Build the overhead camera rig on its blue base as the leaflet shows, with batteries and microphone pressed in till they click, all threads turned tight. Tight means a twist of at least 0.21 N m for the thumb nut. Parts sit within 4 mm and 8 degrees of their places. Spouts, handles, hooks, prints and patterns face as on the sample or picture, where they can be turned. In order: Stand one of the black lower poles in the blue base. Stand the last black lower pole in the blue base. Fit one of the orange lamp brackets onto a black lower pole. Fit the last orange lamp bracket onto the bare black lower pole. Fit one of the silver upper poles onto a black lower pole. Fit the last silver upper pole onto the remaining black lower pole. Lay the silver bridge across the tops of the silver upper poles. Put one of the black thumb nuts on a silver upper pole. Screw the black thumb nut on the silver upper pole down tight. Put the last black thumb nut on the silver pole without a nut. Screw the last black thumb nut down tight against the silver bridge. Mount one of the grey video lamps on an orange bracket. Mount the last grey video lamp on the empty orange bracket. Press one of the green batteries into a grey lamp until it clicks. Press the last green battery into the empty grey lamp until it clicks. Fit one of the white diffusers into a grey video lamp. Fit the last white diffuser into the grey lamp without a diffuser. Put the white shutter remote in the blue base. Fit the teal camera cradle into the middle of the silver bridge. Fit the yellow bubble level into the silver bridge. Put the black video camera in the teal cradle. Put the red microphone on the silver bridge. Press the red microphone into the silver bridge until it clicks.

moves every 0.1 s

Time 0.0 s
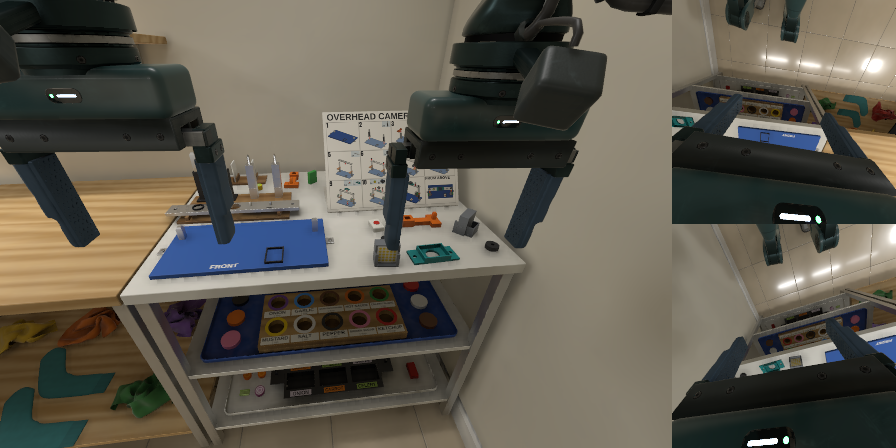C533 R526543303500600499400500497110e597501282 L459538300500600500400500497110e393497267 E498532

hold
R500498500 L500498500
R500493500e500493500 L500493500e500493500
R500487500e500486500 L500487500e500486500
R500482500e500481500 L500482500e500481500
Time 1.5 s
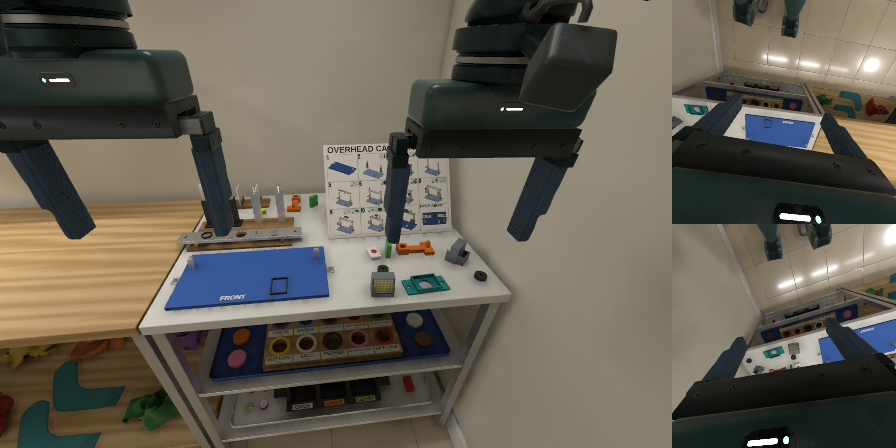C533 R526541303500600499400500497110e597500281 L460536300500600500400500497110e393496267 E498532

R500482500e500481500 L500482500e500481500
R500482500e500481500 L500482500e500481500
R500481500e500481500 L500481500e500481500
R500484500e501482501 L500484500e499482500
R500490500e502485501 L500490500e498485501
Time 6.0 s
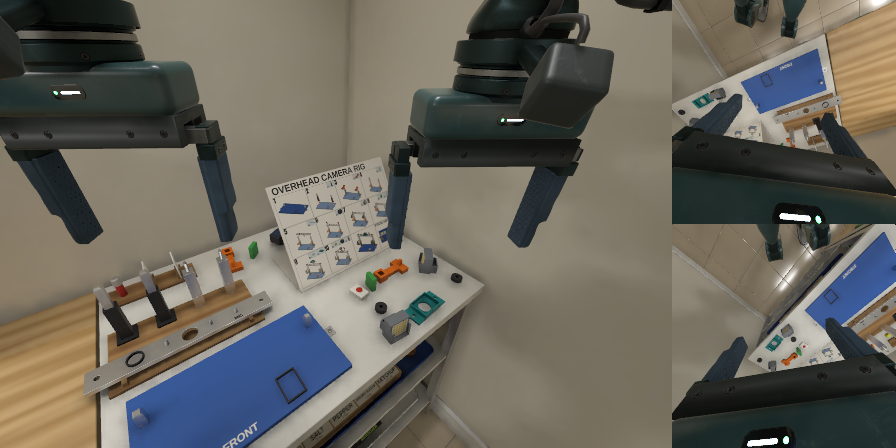C533 R528542302500600499400500499110e598501280 L461538301500600500400500499110e393497269 E499533

E563538
E587552
E593556
E576545
hold
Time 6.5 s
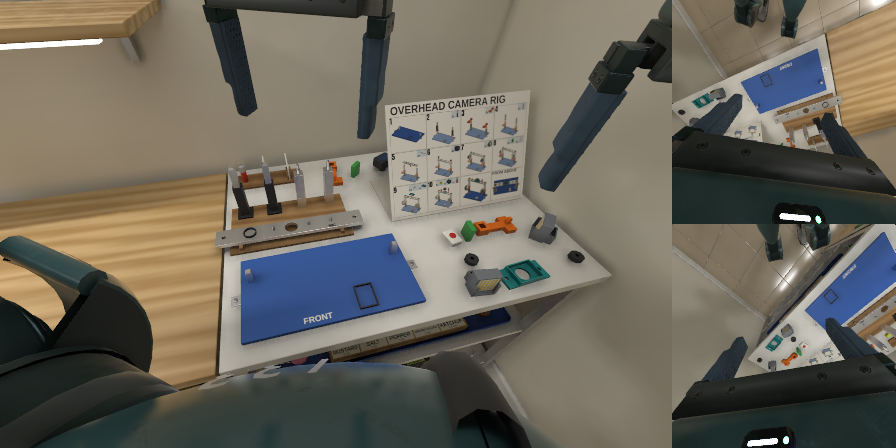C548 R556537286500600499408500540110e610495236 L494532311500600500408500540110e419491310 E523547

hold
hold
hold
hold
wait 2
L496504506500499500460
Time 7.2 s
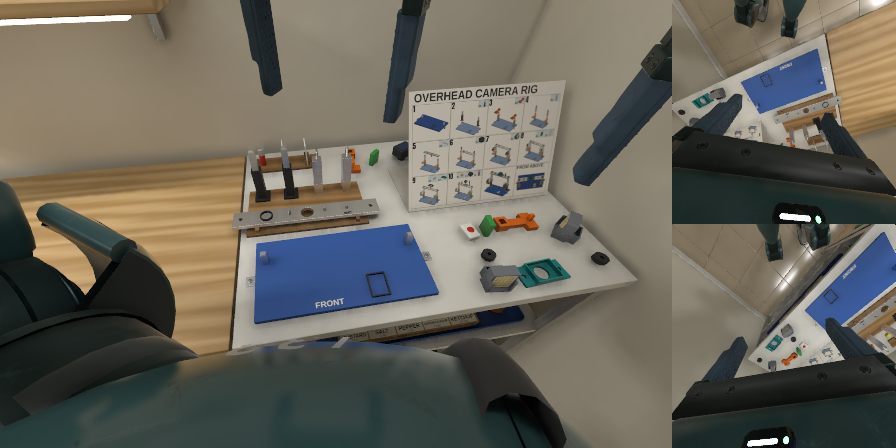C549 R558536283500600499410500544110e611495232 L497532312500600500410500543110e423491314 E526549

L491509513501498500460
L487514519501497500460
L484517523502496500460
L481520527502495500460
L480521530503494500460e482516501
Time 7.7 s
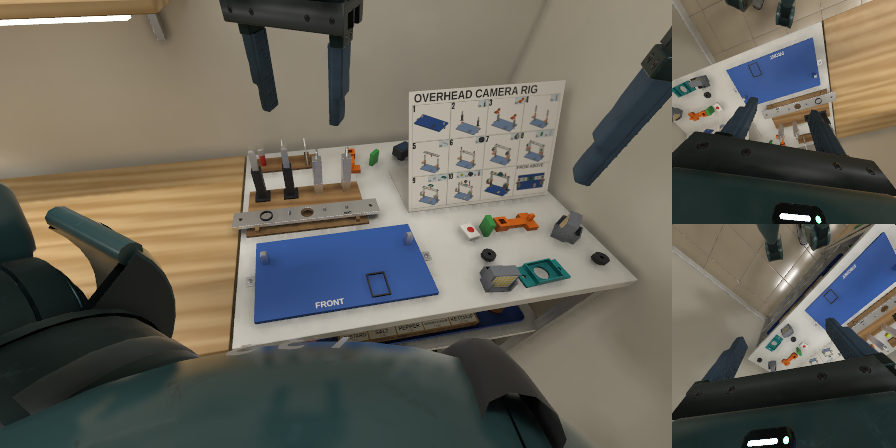C549 R558536283500600499410500544110e611495232 L489541324500600503407499536066e415498316 E526549

L479522531503493501467e482515499
L478522531503493501500e483517500
L478522532504493500500e483518500
L478522533504492500500e484517499
L478523532504491500500
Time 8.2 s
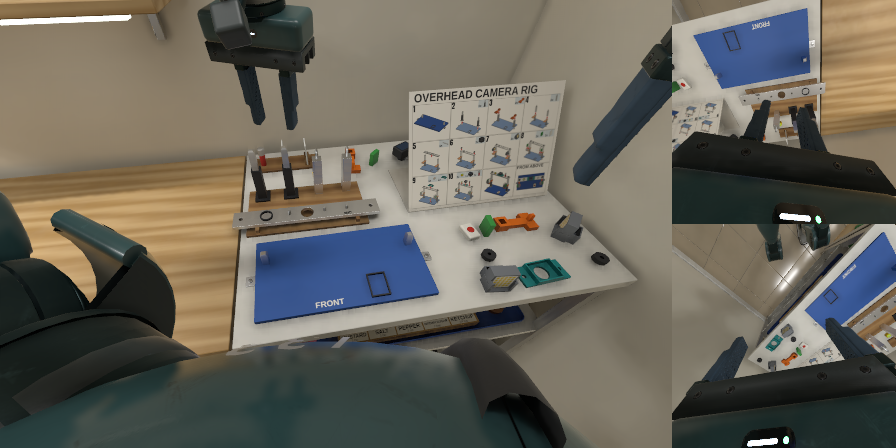C549 R558536283500600499410500544110e611495232 L478552340499600509403497524037e406508316 E526549

L478523532504492500500
L478522532504492500500
L478522532504491499500
L479522532504491499500
L479522532504492500500e493510498
